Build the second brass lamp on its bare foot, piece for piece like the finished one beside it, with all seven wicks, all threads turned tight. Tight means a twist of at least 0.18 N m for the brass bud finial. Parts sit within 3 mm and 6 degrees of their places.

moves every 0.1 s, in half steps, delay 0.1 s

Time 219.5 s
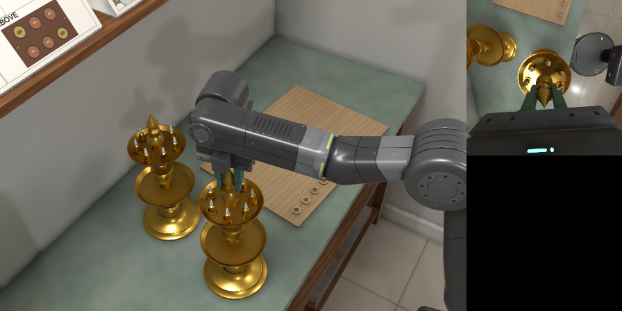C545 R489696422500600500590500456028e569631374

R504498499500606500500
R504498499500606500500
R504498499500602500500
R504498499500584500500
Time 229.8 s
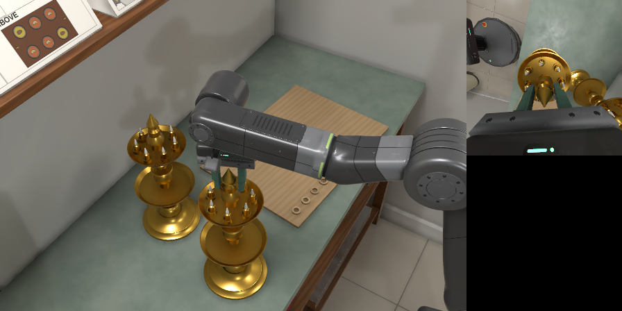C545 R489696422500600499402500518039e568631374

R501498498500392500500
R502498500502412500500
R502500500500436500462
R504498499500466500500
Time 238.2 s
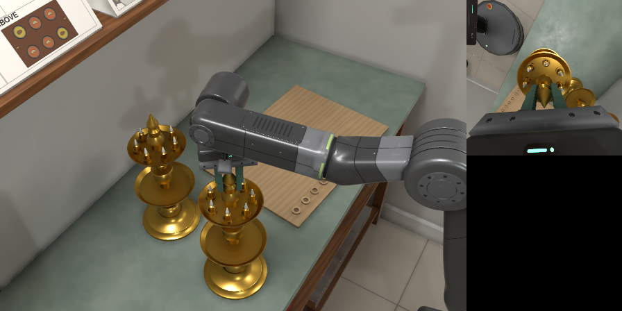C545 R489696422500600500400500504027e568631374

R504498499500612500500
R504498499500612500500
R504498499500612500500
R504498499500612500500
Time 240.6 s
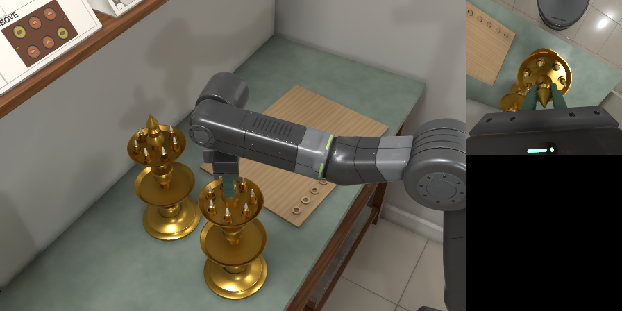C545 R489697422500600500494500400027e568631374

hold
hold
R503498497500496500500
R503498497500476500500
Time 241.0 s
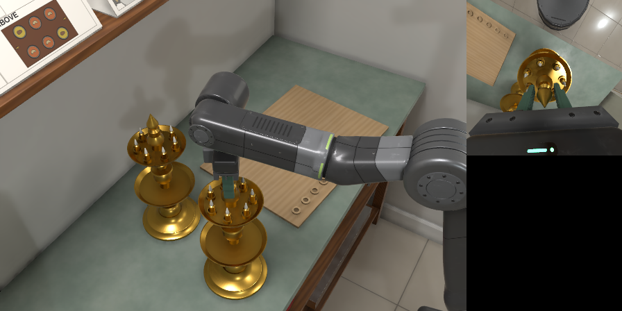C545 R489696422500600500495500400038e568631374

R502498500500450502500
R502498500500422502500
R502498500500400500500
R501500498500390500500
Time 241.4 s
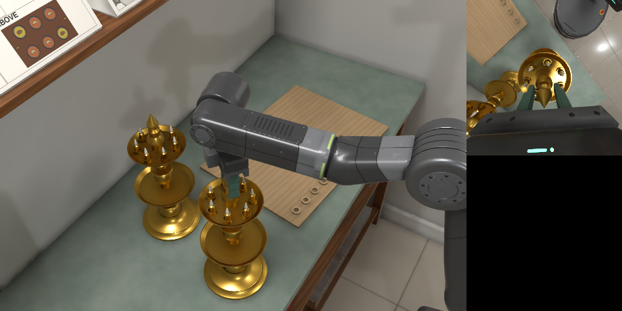C545 R489696422500600500540500408038e569631374

R502500500500388500500
R502498500500388500500
R502498500500388500500
R501498498500388500500
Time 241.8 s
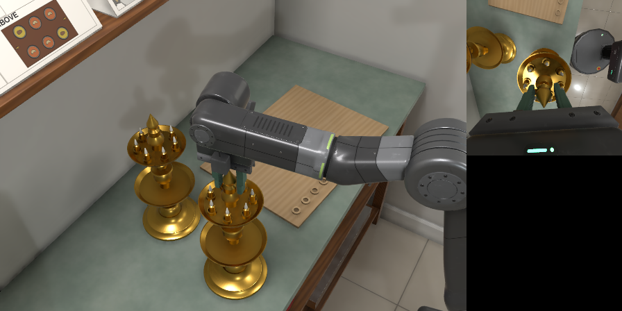C545 R489696422500600500596500471038e569631374

R502498500500388500500
R502498500500386500500
R502500500500388500500
R501498498500388500500
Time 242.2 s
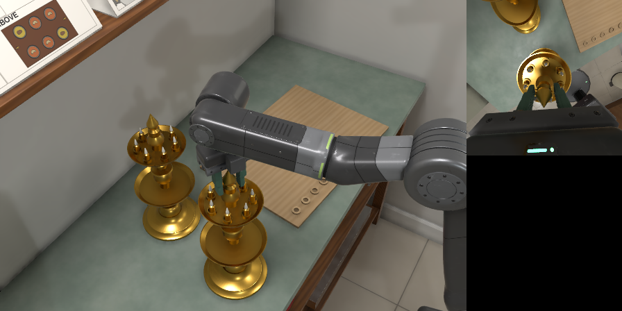C545 R489696422500600500584500555038e568631374

R501498498500388500500
R502498500500388502500
R502500500500388502500
R504498499500388500500
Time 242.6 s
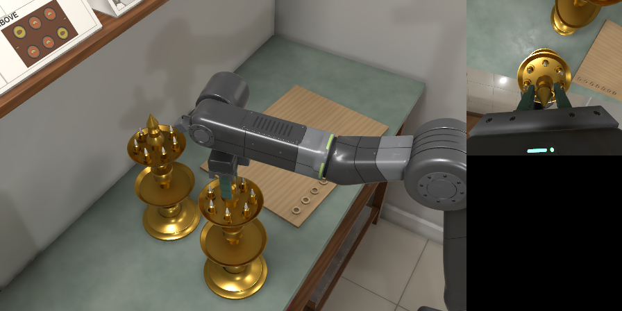C545 R489696422500600500513500599038e568631374

R502498500502388500500
R502498500502388500500
R501498498500388500500
R502500500500388500500
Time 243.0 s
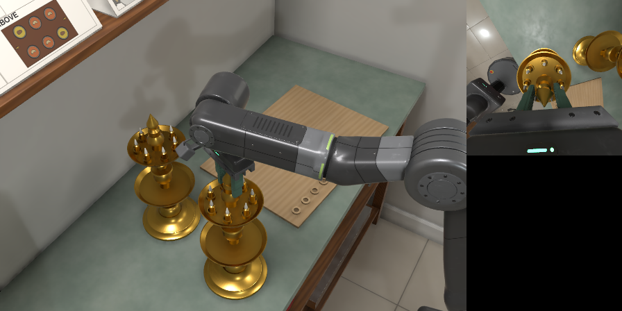C545 R489696422500600500441500581038e568631374

R502500500500388500500
R502498500500388500500
R502498500500388500500
R502498500500388500500
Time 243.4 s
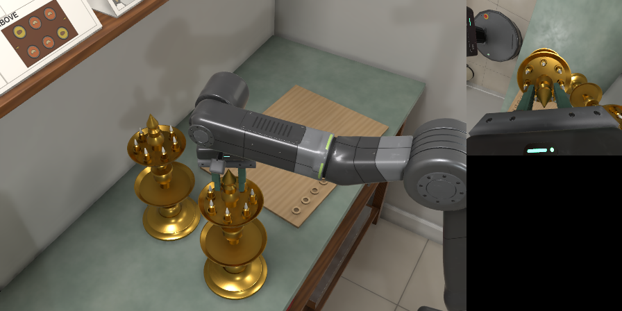C545 R489696422500600500400500507038e568631374

R501498498500390502500
R503498497500412502500
R504498499500438500462
R502500500500466500500
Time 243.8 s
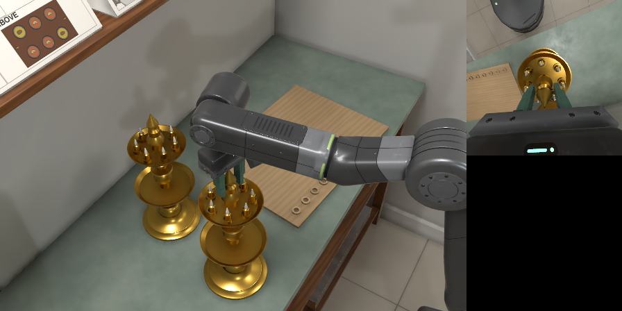C545 R489696421500600500428500430038e569631374

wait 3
R502498500500500500500
hold
hold
R502498500500524500500
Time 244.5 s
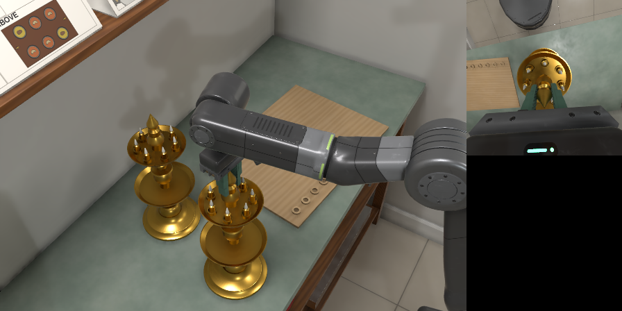C545 R489697422500600500435500424027e569631374

R502498500500552500500
R502498500500580500500
R502498500500602500500
R502498500500610500500
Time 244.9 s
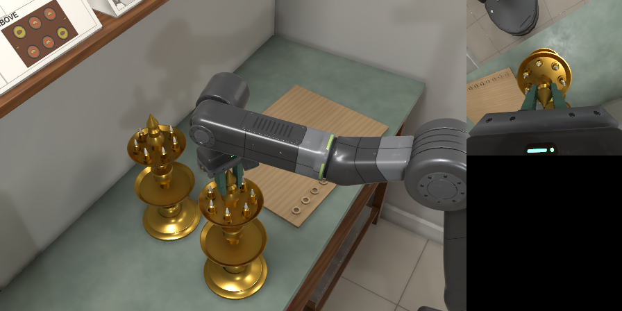C545 R489697422500600500412500452027e569631374

R504498499500612500500
R504498499500612500500
R504498499500612500500
R504498499500612500500
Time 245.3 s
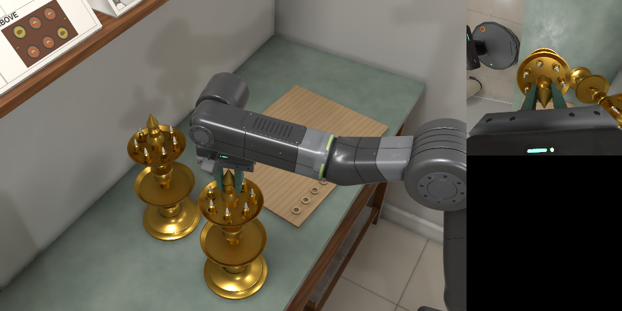C545 R489697422500600500406500535027e569631374

R504498499500612500500
R504498499500612500500
R504498499500614500500
R504498499500614500500
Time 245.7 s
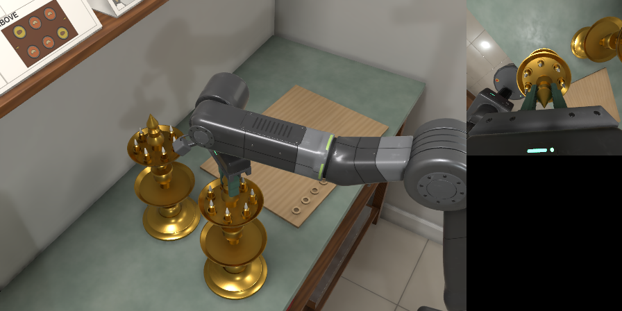C545 R489697422500600500466500594027e568631374

R504498499500612500500
R504498499500612500500
R504498499500612500500
R504498499500612500500
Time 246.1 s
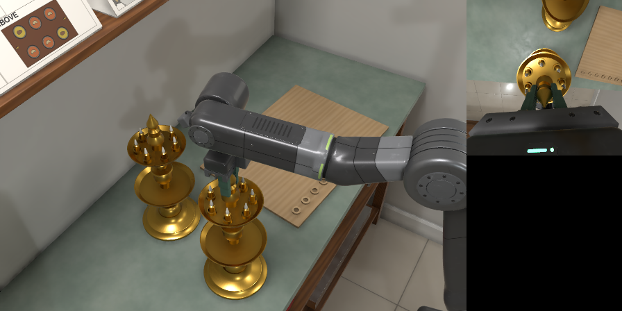C545 R489697422500600500550500586027e568631374

R504498499500612500500
R504498499500612500500
R504498499500612500500
R504498499500612500500
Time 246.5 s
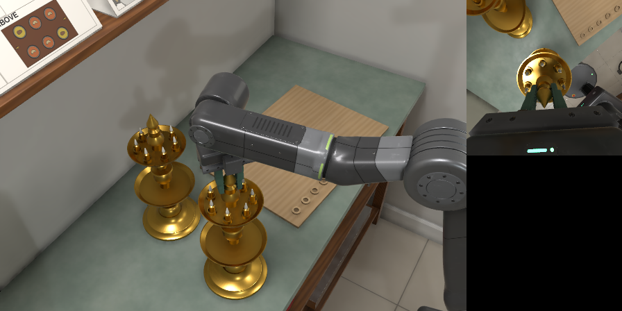C545 R489697422500600500598500518027e568631374

R504498499500614500500
R504498499500614500500
R504498499500612500500
R502498500500612500500
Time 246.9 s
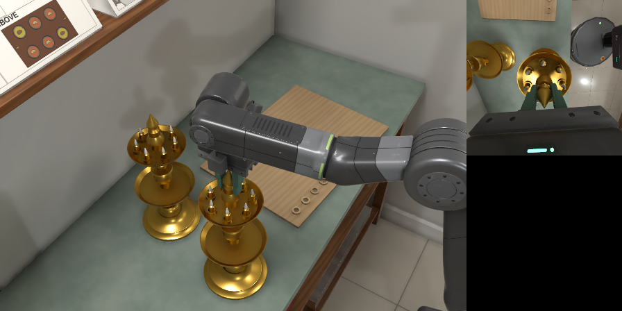C545 R489697422500600500577500436027e569631374

R502498500500610500500
R502498500500590500500
R502498500500564500500
R502498500500536500500
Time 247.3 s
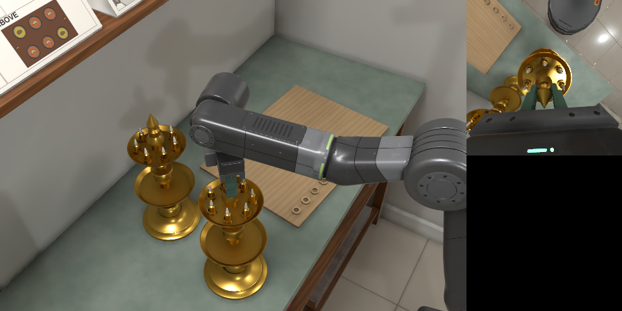C545 R489697422500600499510499401028e568631374

hold
hold
R502498500500502500514
hold
hold
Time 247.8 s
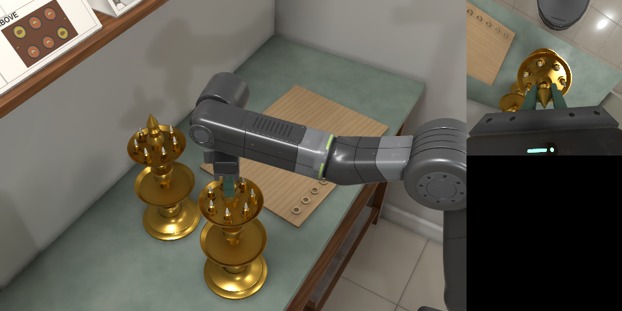C545 R489697422500600499495499400027e568631374

hold
hold
hold
R501494498
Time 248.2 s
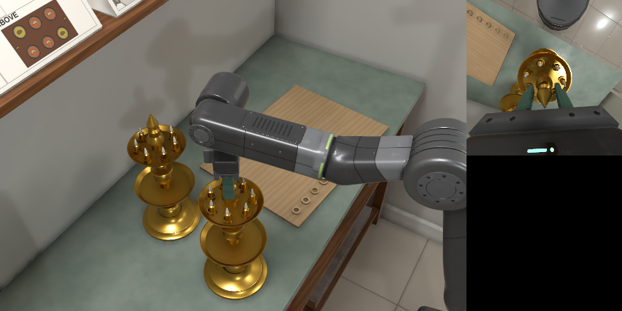C545 R489697422500600499494499400042e568631374

R501476498
R502456500
R506444499
R509440496500498500510
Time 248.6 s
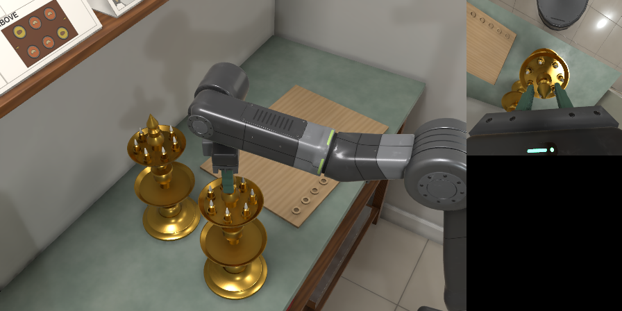C545 R489690422500600499494499400042e568631374

R520450489500496500500
R534466481500492500525
R553480474500486500500
R566488467500482500519
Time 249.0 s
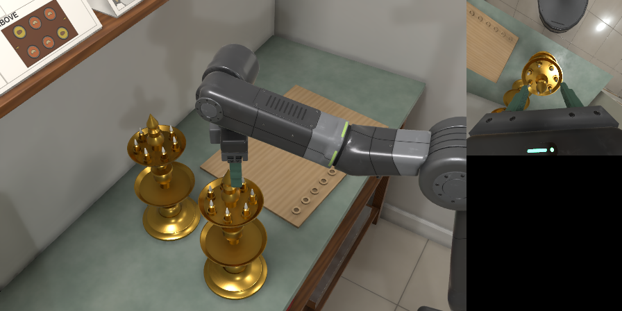C545 R495681419500600500499500400067e573629372

R575492462500480500500
R578492459500480500517
R578492459500480500500
R575492462500480500509
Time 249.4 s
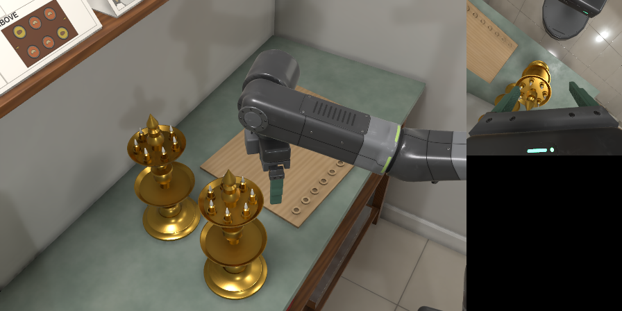C545 R511679410500600500514500401102e589624365

R560494470500484500500
R540496479500490498500
R520498491500494498500
R505498497
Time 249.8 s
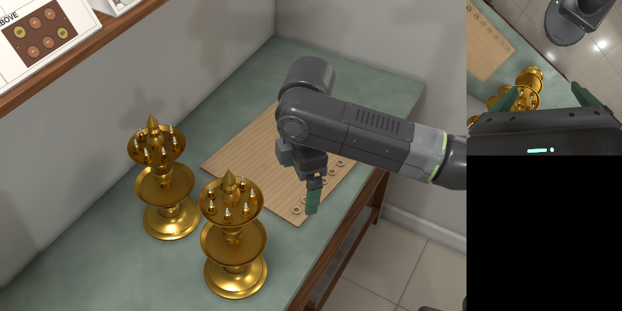C545 R523678405500600500525500403110e603621360

hold
hold
hold
hold
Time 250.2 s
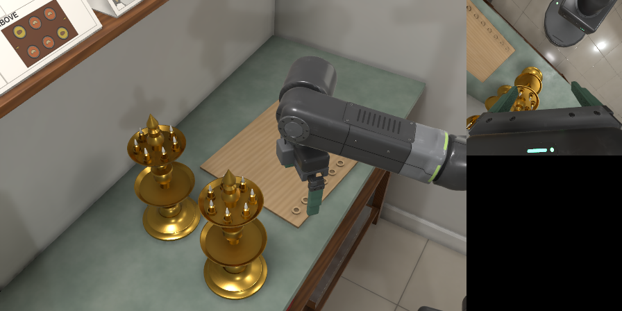C545 R523678404500600500525500403110e604621360

hold
R500500500
hold
hold
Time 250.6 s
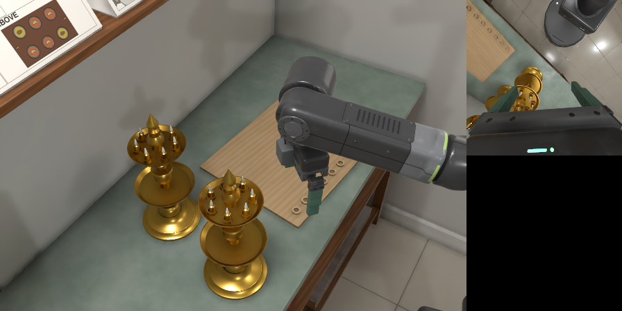C545 R523678404500600500525500403110e604621360

hold
hold
hold
hold
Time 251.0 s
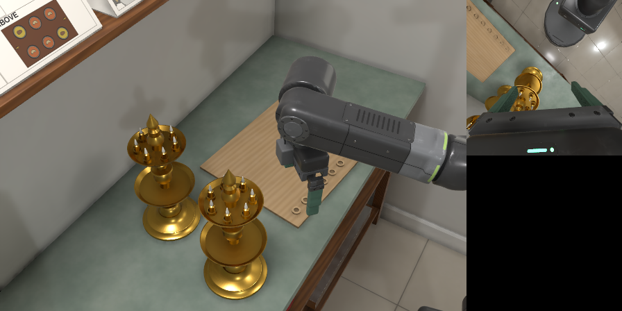C545 R523678404500600500525500403110e604621360

done
